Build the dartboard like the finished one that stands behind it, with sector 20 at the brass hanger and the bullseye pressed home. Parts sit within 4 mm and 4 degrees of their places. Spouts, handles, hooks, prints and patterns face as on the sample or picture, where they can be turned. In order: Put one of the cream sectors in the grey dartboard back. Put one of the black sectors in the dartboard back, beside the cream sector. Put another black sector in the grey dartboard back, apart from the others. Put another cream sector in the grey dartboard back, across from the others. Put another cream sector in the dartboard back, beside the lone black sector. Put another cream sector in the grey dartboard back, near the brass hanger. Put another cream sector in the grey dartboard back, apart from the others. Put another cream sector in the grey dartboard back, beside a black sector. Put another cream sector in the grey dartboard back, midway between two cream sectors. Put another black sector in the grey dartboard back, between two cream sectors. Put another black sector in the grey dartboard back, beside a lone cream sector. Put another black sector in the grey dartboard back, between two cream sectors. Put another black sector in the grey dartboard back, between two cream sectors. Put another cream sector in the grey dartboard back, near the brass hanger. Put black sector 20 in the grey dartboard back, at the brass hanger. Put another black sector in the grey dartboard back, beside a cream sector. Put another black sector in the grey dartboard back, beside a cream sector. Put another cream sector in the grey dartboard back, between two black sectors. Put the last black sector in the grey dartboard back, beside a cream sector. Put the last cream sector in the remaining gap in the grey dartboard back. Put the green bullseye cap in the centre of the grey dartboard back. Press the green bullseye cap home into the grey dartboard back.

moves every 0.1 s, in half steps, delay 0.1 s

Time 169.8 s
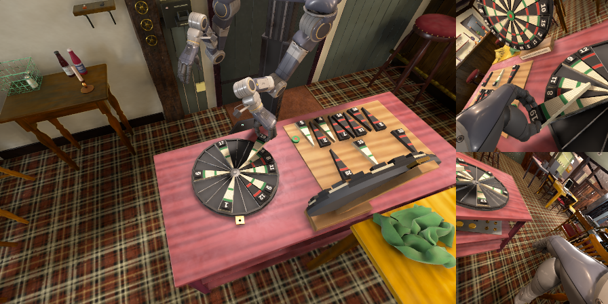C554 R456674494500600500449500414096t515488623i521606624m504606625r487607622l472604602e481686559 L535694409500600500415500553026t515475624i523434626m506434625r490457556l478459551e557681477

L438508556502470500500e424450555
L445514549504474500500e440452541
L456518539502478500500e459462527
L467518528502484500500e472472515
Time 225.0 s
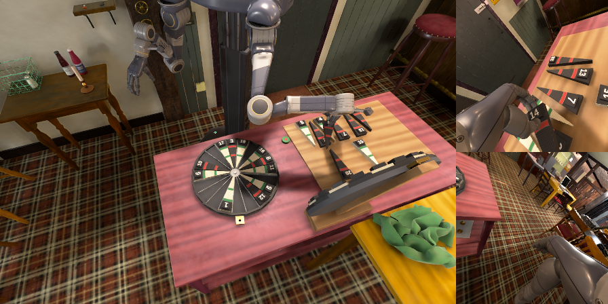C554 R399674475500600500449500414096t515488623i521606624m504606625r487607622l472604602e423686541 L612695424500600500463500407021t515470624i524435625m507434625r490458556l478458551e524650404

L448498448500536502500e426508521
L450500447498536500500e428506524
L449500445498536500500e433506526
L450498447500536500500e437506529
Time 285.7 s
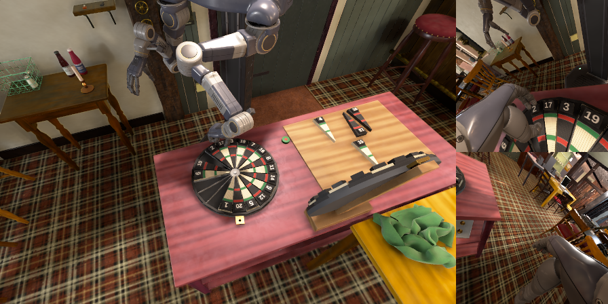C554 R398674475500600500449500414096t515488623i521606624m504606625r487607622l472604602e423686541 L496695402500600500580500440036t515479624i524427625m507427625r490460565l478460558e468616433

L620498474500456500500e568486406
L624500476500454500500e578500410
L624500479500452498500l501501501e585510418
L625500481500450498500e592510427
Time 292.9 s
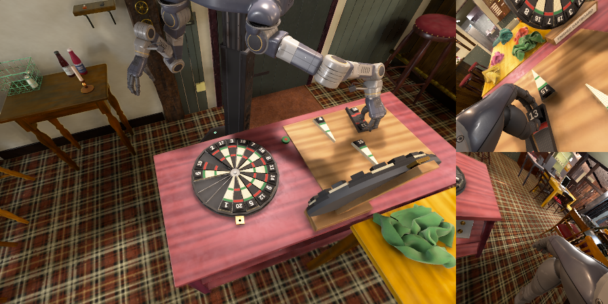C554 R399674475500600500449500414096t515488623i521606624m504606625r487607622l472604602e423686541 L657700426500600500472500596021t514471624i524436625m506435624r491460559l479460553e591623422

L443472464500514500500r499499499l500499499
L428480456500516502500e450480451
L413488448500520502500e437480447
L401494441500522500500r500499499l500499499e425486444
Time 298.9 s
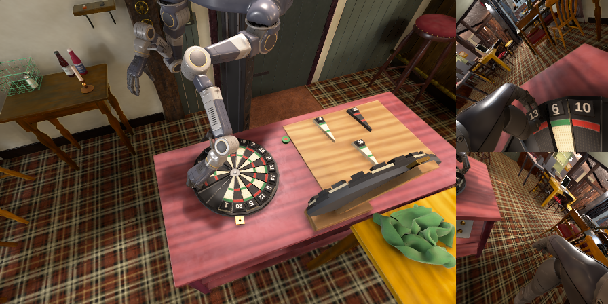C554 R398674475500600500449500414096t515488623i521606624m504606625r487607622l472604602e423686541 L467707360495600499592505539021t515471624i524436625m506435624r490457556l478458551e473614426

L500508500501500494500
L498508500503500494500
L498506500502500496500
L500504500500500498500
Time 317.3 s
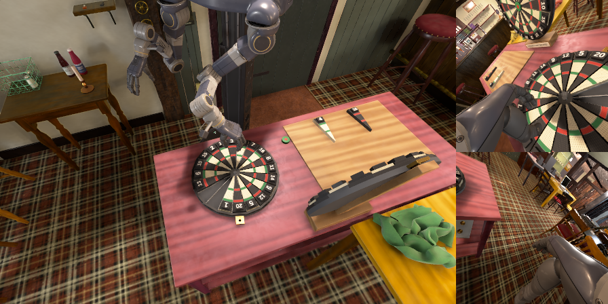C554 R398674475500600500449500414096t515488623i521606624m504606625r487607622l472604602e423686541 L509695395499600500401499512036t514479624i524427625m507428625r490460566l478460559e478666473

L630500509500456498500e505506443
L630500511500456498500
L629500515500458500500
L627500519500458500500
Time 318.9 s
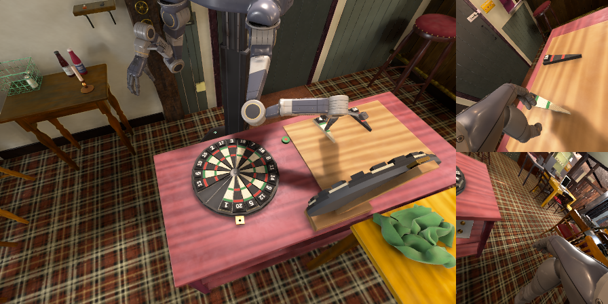C554 R399674475500600500449500414096t515488623i521606624m504606625r487607622l472604602e423686541 L618695427499600500468500405036t514479624i524427625m507428625r490460566l479461560e532657407

L604498579500458498500e634470496
L602500581500458498500e637468514
L600502583500458498500e636464530
L596506583500460498500e635464549
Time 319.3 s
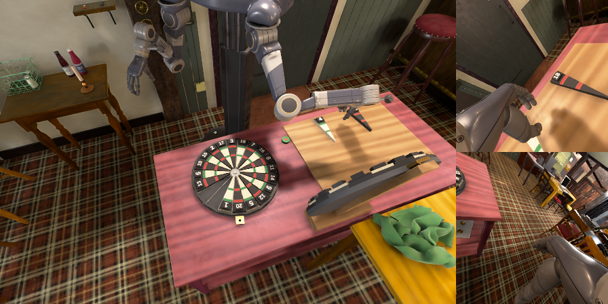C554 R399674475500600500449500414096t515488623i521606624m504606625r487607622l472604602e423686541 L641695444499600500500500400036t514479624i524427625m507428625r490460566l479461560e563650410

L587514576500464498500e620468563
L574522568500468498500e605472570
L557526554500474498500
L543528539498482498500
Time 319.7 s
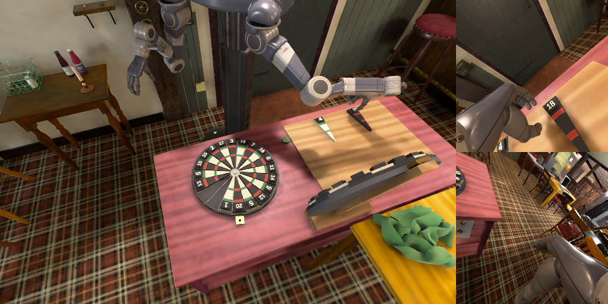C554 R399674475500600500449500414096t515488623i521606624m504606625r487607622l472604602e423686541 L657699457499600501523501403036t514479624i524427625m507428625r490460566l479461560e583644421

L527526527498490500500
L516520516500494500500
L507510507500496498500
L502502504
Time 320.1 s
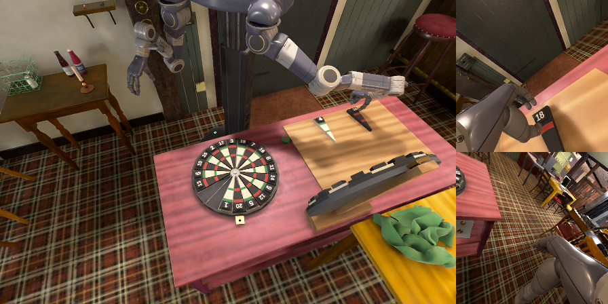C554 R399674475500600500449500414096t515488623i521606624m504606625r487607622l472604602e423686541 L663704462499600500531500405036t514479624i524427625m507428625r490460566l479461560e593642433

hold
hold
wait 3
L494500503
hold
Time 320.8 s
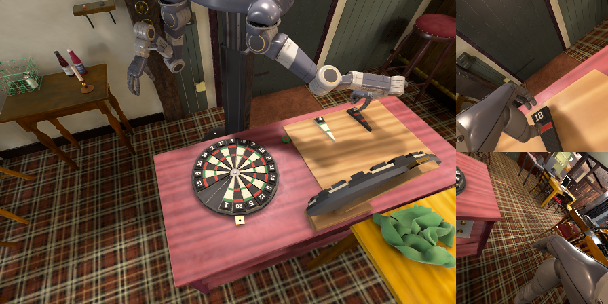C554 R399674475500600500449500414096t515488623i521606624m504606625r487607622l472604602e423686541 L663704462500600500531500405036t514479624i524427625m507428625r490460566l479461560e594642433

hold
hold
L498504500
L498512500
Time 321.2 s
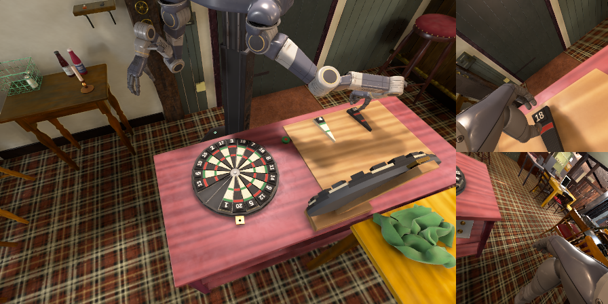C554 R399674475500600500449500414096t515488623i521606624m504606625r487607622l472604602e423686541 L662705462500600500531500405036t514479624i524427625m507428625r490460566l479461560e593642433

L498518500
L498518502
L498514502
L498510502
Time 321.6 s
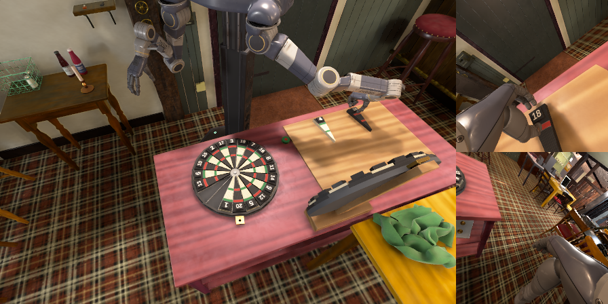C554 R399674475500600500449500414096t515488623i521606624m504606625r487607622l472604602e423686541 L662709462500600500531500405036t514479624i524427625m507428625r490460566l479461560e593644434

L498506502
L500504502
hold
hold
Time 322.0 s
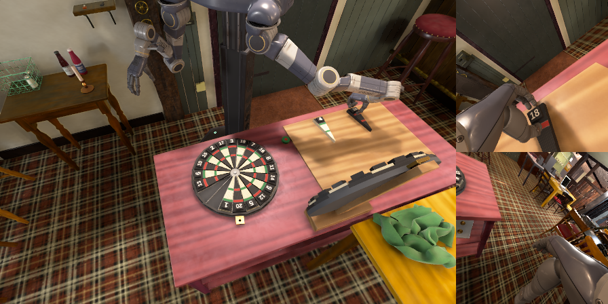C554 R399674475500600500449500414096t515488623i521606624m504606625r487607622l472604602e423686541 L662710462500600500531500405036t515479624i524427625m507428625r490460566l479461560e594644435

Lt501500500
hold
Lt501496500i500504500m500504500
Li500505500m500505500
Lt500496500i500505500m500505500
Lt500496500i500505500m500501500
Li500505500m500499500
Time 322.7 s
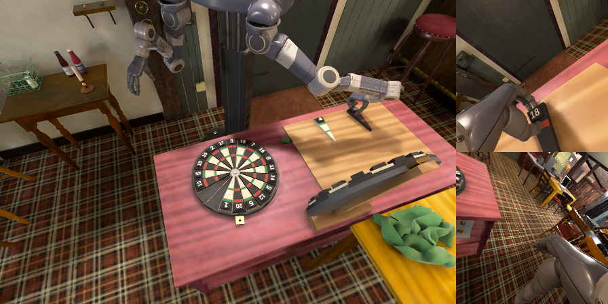C554 R399674475500600500449500414096t515488623i521606624m504606625r487607622l472604602e423686541 L662710462500600500531500405028t515475624i524432625m507432626r490460566l479461560e594644435

Lt500496500i500505500
Lt500496500i499500500
Li499503499m500503499
Lt501488497i498507498m499507498r500500498l500499498
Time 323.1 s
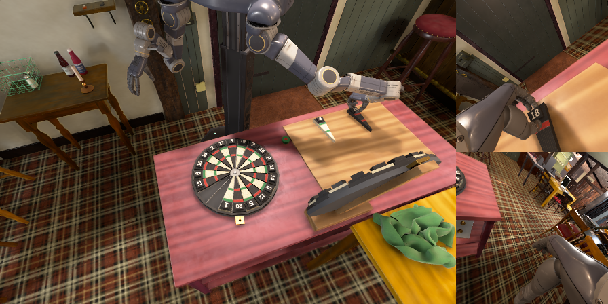C554 R399674475500600500449500414096t515488623i521606624m504606625r487607622l472604602e423686541 L662710462500600500531500405025t515473625i524434626m507431625r490460566l479461560e594644435

Lt502481494i498512496m499511496r500500497l501500497
L498498502t502479493i498513496
L498494502t502479493i499514496m500510497r500500497l501500497
L498486502t502479493r500500497
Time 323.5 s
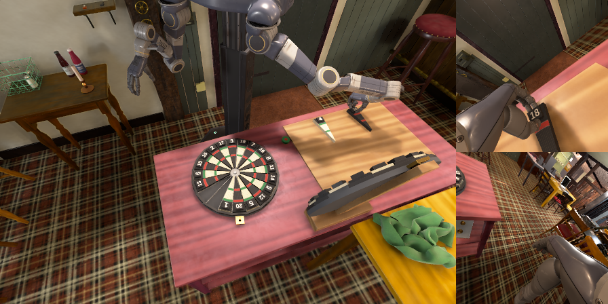C554 R399674475500600500449500414096t515488623i521606624m504606625r487607622l472604602e423686541 L662710462500600500531500405021t515471624i524435625m506435624r490460563l479461557e593644435

L498476500l500500497
L498470500r500500497l500500498
L496468498
L494470497500504500500r500499497l500499498
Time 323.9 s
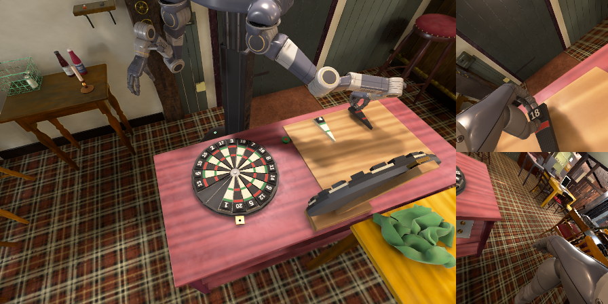C554 R399674475500600500449500414096t515488623i521606624m504606625r487607622l472604602e423686541 L662705462500600500531500405021t515471624i525436625m507435625r490460560l479461554e593643433

L489472489500508500500
L482474484500512500500e471500461
L475478477500516500500r499499498l500499499e460504452
L468480471500520500500
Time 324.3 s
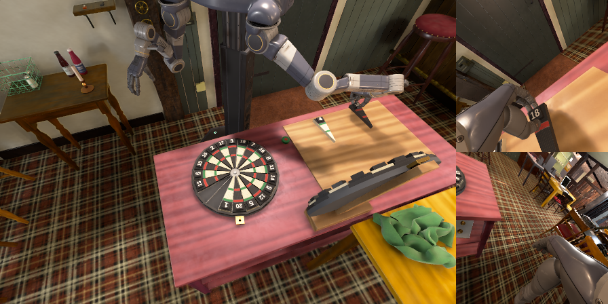C554 R399674475500600500449500414096t515488623i521606624m504606625r487607622l472604602e423686541 L658699458500600500522500402021t515471624i525436625m507435625r490459557l479460552e586643424

L466482468502522500500
L468484469502522500500t503478492r500498499l500499499
L473488475500518500500
L480490482500512502500
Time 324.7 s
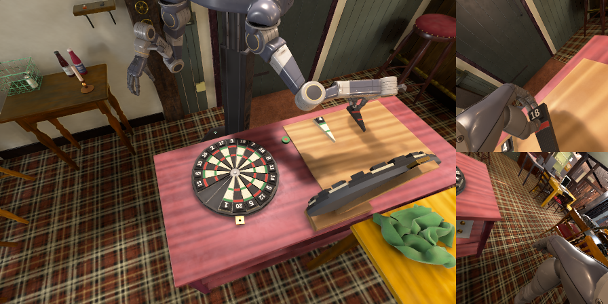C554 R399674475500600500449500414096t515488623i521606624m504606625r487607622l472604602e423686541 L651696451500600500506500400021t515471624i525436625m507435625r490457556l478458551e575647415

L487492489500508502500
L491494495
L496498498498502500500
L498498500
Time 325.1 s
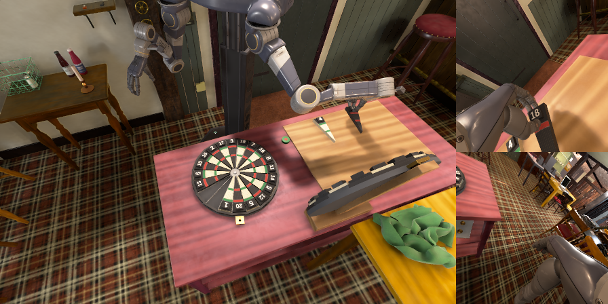C554 R399674475500600500449500414096t515488623i521606624m504606625r487607622l472604602e423686541 L649695449500600500502500400021t515471624i525436625m507435625r490457556l478458551e572648414

hold
hold
L496498496500504500500
L489498491500508500500
L478500480500514500500
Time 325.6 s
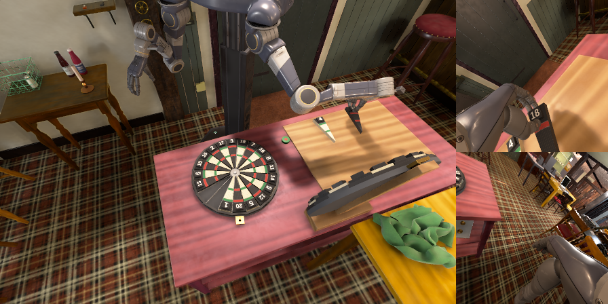C554 R399674475500600500449500414096t515488623i521606624m504606625r487607622l472604602e423686541 L649694448499600500500500400021t515471624i525436625m507435625r490457556l478458551e570648413

L466500470500522500500t504479493i497513496m499510496e445514478
L453498455500532500500e424518473
L441498444500538500500e407524477
L430498434500544500500e391530484
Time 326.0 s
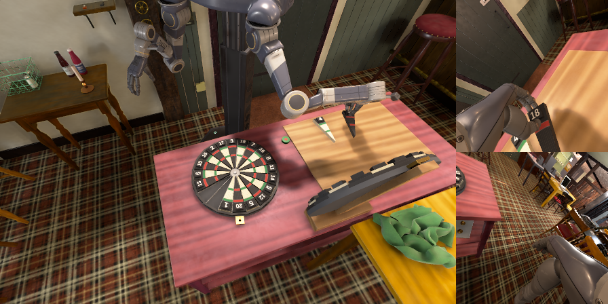C554 R399674475500600500449500414096t515488623i521606624m504606625r487607622l472604602e423686541 L640695439499600500480500402021t516471624i524436626m506436625r490457556l478458551e553653408

L423498426500550500500e382530494
L421500425500554500500e382530506
L421498425500554500500e387526517
L419498425498554502500
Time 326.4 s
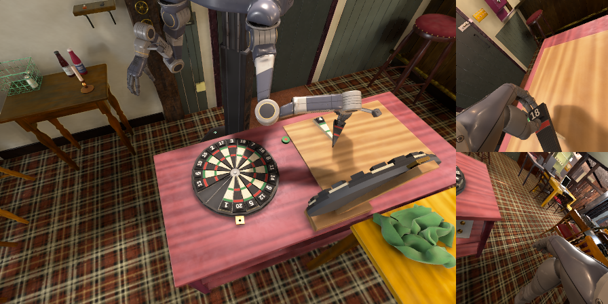C554 R399674475500600500449500414096t515488623i521606624m504606625r487607622l472604602e423686541 L623695423500600501443501418021t516471624i523436626m506436625r490457556l478458551e527659409

L419498427498554502500
L419498429500554500500
L417500429500554500500e419516548
L417500429500554502500t501478493m500508497
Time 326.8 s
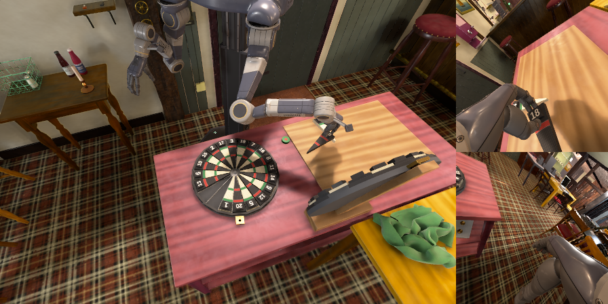C554 R399674475500600500449500414096t515488623i521606624m504606625r487607622l472604602e423686541 L604694406501600500415501448021t516471624i523436626m506436625r490457556l478458551e507664419

L417500431500554502500
L418498433498554502500
L416498435498554502500
L416498437500552500500
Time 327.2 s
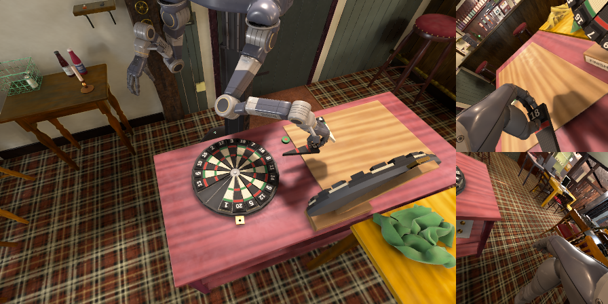C554 R399674475500600500449500414096t515488623i521606624m504606625r487607622l472604602e423686541 L585694391500600500401500488021t515471624i523436626m506436625r490457556l478458551e496668431

L416500437500552500500e469506542
L416500439498554502500e472504537
L415500441498554502500e480506535
L415498445500554500500e486506532
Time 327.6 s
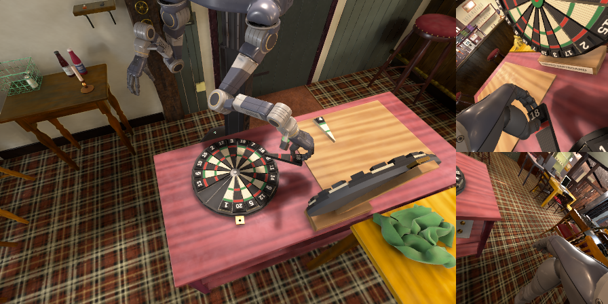C554 R398674475500600500449500414096t515488623i521606624m504606625r487607622l472604602e423686541 L568694378500600500403500524021t515471624i523436626m506436625r490457556l478458551e491669438

L415498445500554500500
L413500446498554502500
L411500448498554502500
L414498450500554500500
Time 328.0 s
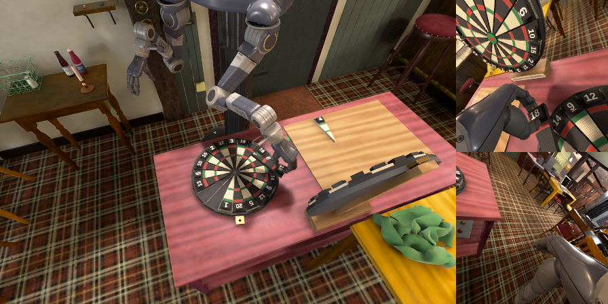C554 R398674475500600500449500414096t515488623i521606624m504606625r487607622l472604602e423686541 L548694366500600500421500562021t515471624i523436626m506436625r490457556l478458551e489670444

L414498452500554500500
L412498454498554502500e494492497
L412500454498554502500e491490491
L412498454500552502500
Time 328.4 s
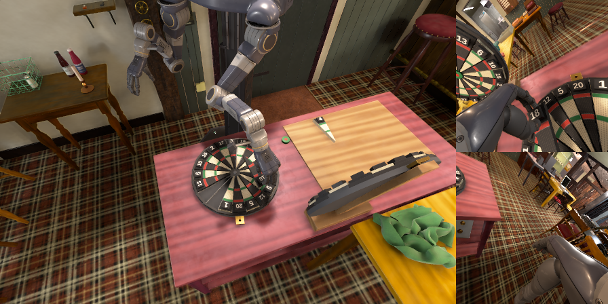C554 R398674475500600500449500414096t515488623i521606624m504606625r487607622l472604602e424686541 L528694355500600500454500589021t515471624i523436626m506436625r490457556l478458551e488670445

L410498456500552500500
L410498456498554500500
L413500458498554502500
L411500460498554502500
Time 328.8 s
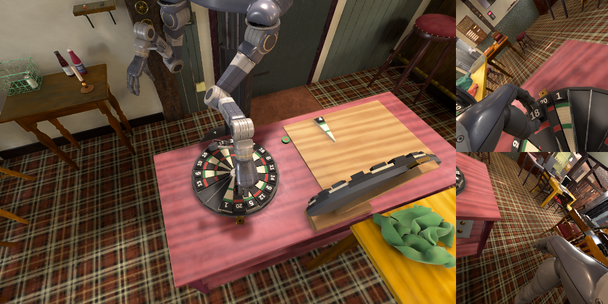C554 R398674475500600500449500414096t515488623i521606624m504606625r487607622l472604602e423686541 L505694344500600500499500600021t515471624i523436626m506436625r490457556l478458551e488667439

L411502460498552502500e498474466
L421508463496548502500e500474468
L432514470496542502500
L447518478496532502500
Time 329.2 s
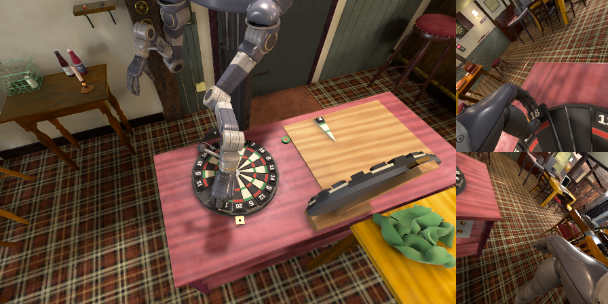C554 R398674475500600500449500414096t515488623i521606624m504606625r487607622l472604602e424686541 L486696335500600499537501593021t515471624i523436626m506436625r490457556l478458551e488662432

L460516485494524503500
L475514491494516503500
L487512495496508502500
L496506496498504502500
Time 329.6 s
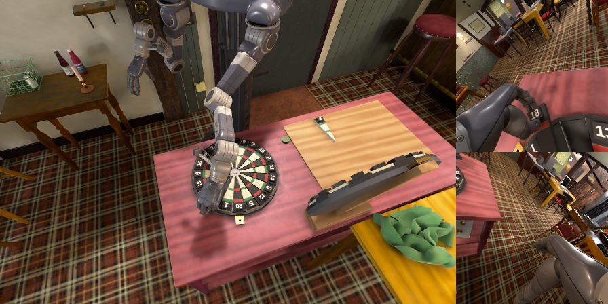C554 R398674475500600500449500414096t515488623i521606624m504606625r487607622l472604602e424686541 L477700331498600496552504585021t515471624i523436626m506436625r490457556l478458551e489661430

L498502500
hold
hold
hold
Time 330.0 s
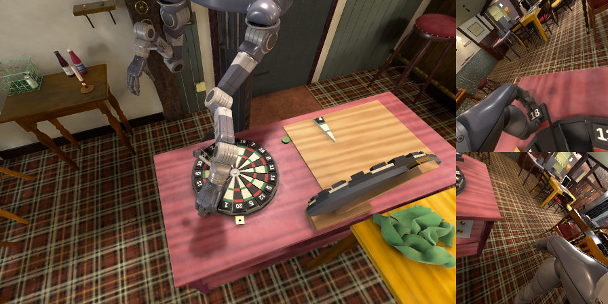C554 R398674475500600500449500414096t515488623i521606624m504606625r487607622l472604602e424686541 L477700331497600496553505584021t515471624i523436626m506436625r490457556l478458551e490661430

hold
hold
L506498501
hold
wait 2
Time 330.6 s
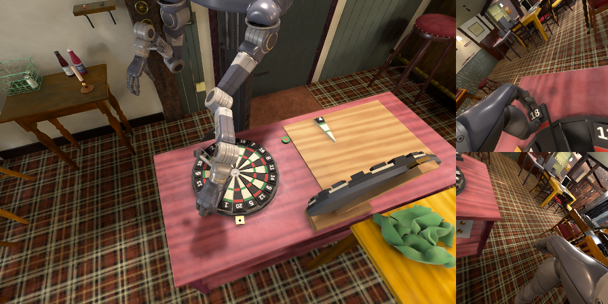C554 R398674475500600500449500414096t515488623i521606624m504606625r487607622l472604602e424686541 L477700331497600496553505585021t515471624i523436626m506436625r490457556l478458551e490661430

L502508500498500500500
L504516500496500502500
L504520502
L505518505
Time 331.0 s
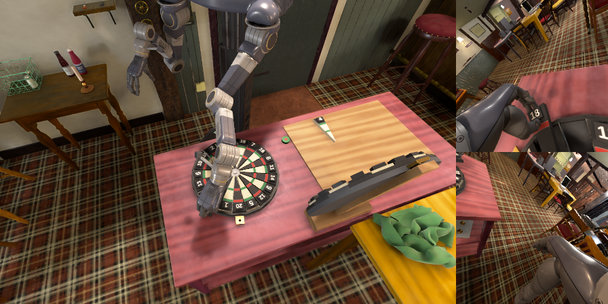C554 R398674475500600500449500414096t515488623i521606624m504606625r487607622l472604602e424686541 L478703331496600494553507584021t515471624i523436626m506436625r490457556l478458551e491663430

L507516511
L512510519
L515506524
L517502528
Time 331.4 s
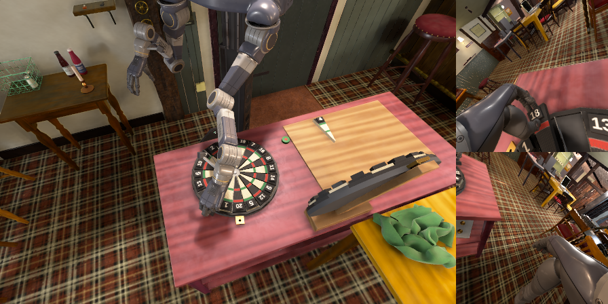C554 R398674475500600500449500414096t515488623i521606624m504606625r487607622l472604602e424686541 L479706334496600494553507585021t515471624i523436626m506436625r490457556l478458551e491665433

L517500528
L517500526e496510519
L512500521
L508500513
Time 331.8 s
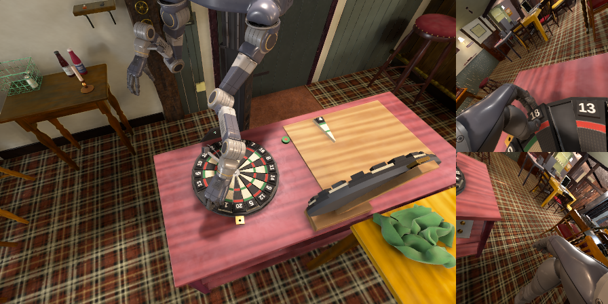C554 R398674475500600500449500414096t515488623i521606624m504606625r487607622l472604602e424686541 L483706339496600494553507584021t515471624i523436626m506436625r490457556l478458551e491668438

L505502505504500498500
L502506502505500495500
L500508500506500497500
L500508498506500497500
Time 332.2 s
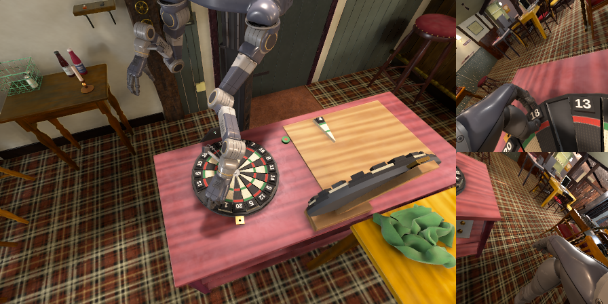C554 R398674475500600500449500414096t515488623i521606624m504606625r487607622l472604602e423686541 L483708340498600497553504585021t515471624i523436626m506436625r490457556l478458551e491669438

L500506498504500498500
L502504500502500498500
hold
hold
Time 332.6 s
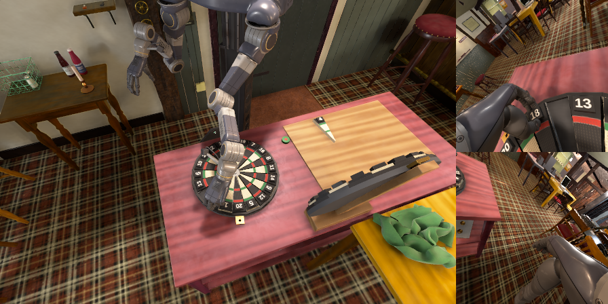C554 R398674475500600500449500414096t515488623i521606624m504606625r487607622l472604602e423686541 L483709340500600499553501585021t515471624i523436626m506436625r490457556l478458551e491668436

L502498500t502484495i499509497m499507497
L502496500t501494499i500503499m500502499
Lt500501500i500499500m500499500
L502494502t500502500i500498500m500498500
L500490502t500503500i500497500m500497500
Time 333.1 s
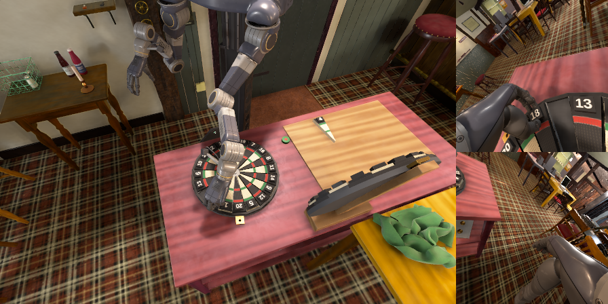C554 R398674475500600500449500414096t515488623i521606624m504606625r487607622l472604602e423686541 L483709340500600499553500585023t515473624i524435626m506435625r490457556l478458551e491668436

L500486502t500504500i500496500m500496500
L500478502t500505500i500494500m500495500r500502504l500502504
L502470502m500496500r500501504l500501503
L508462501t500502500r500502507l501502506
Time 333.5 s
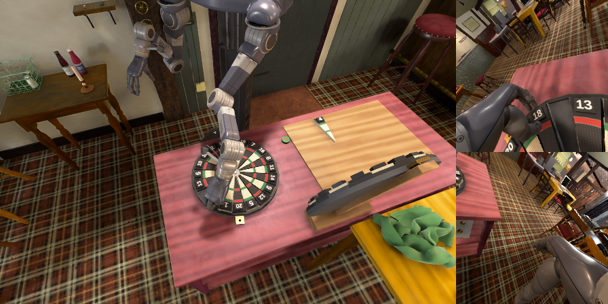C554 R398674475500600500449500414096t515488623i521606624m504606625r487607622l472604602e423686541 L483706340500600499553501585032t515477624i524431626m506430625r490458557l478459552e491667436

L520458502l500500503
L538462502r500500504l500500503
L555470504502498500500r500500502l500500502
L575480503r500500502e512494479
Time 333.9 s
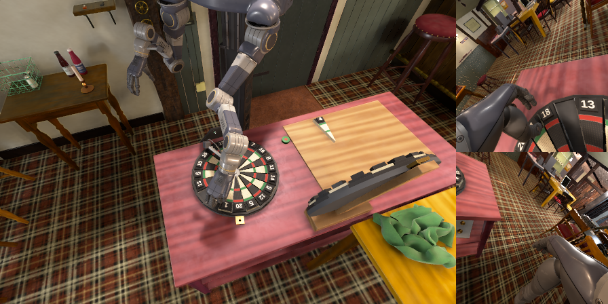C554 R398674475500600500449500414096t515488623i521606624m504606625r487607622l472604602e423686541 L489697340500600499553500585036t515479624i524428626m506428625r490459564l478460557e491665433

L593488505e519498476
L612494509500498500500r500500502l501500501e531504474
L625500516500496500500e539506471
L630500523500496500500e543506473
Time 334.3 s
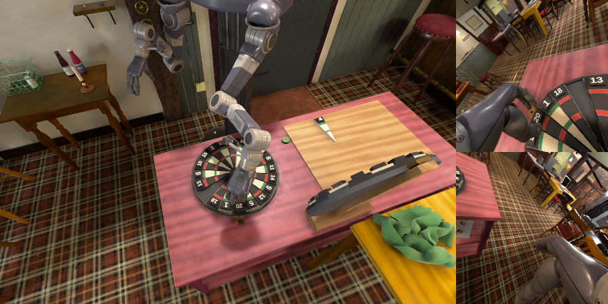C554 R398674475500600500449500414096t515488623i521606624m504606625r487607622l472604602e423686541 L508695341500600500552500586036t515479624i524428626m506428625r490459565l478460559e495665429

L628500529500494500500l500501501e545506475
L623500540500490500500e544506479
L620500548502488500500
L616498559502488500500
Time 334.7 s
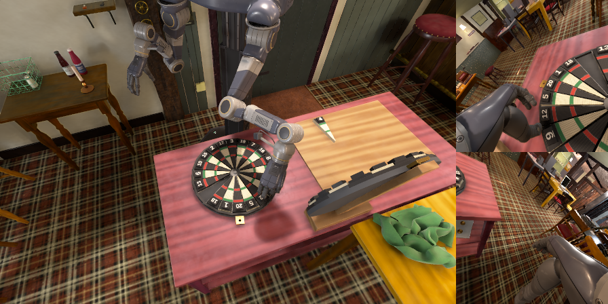C554 R399674475500600500449500414096t515488623i521606624m504606625r487607622l472604602e423686541 L536695347500600500547500588036t515479624i524428626m506428625r490459566l479461560e505667423

L609498570500486500500
L602500581500482500500e534512500
L597500587500480500500e532510500
L591500594500478500500e535514504
